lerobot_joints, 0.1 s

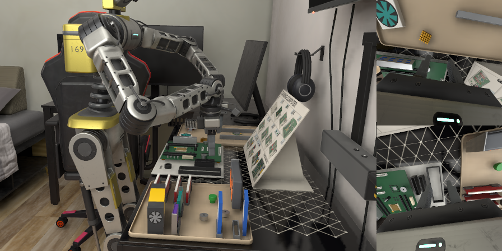R joints 33 34 -48 108 46 -99 46, 399 -156 864, 5 4 -100, 9 -100 -4, 36. L joints 78 46 -111 101 -104 63 -36, 410 215 837, 0 0 -100, 100 -10 0, 41. Torso joints 477. Base. Camera 392 -1267 1228, -6 97 -25, 100 7 2
{"right_j1.pos": 32.7, "right_j2.pos": 34.1, "right_j3.pos": -48.5, "right_j4.pos": 107.7, "right_j5.pos": 46.4, "right_j6.pos": -98.9, "right_j7.pos": 46.1, "right_grip.pos": 33, "left_j1.pos": 78.5, "left_j2.pos": 46.4, "left_j3.pos": -110.9, "left_j4.pos": 100.6, "left_j5.pos": -104.4, "left_j6.pos": 63.3, "left_j7.pos": -36.3, "left_grip.pos": 38, "t1.pos": 477.0, "forward.pos": 0.0, "left.pos": 0.0, "turn_left.pos": 0.0}

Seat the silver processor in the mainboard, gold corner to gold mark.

{"right_j1.pos": 32.0, "right_j2.pos": 43.7, "right_j3.pos": -44.8, "right_j4.pos": 107.9, "right_j5.pos": 52.3, "right_j6.pos": -93.9, "right_j7.pos": 31.8, "right_grip.pos": 33, "left_j1.pos": 76.6, "left_j2.pos": 48.3, "left_j3.pos": -108.2, "left_j4.pos": 96.8, "left_j5.pos": -103.3, "left_j6.pos": 63.4, "left_j7.pos": -16.9, "left_grip.pos": 38, "t1.pos": 477.1, "forward.pos": -0.2, "left.pos": 0.0, "turn_left.pos": 0.0}
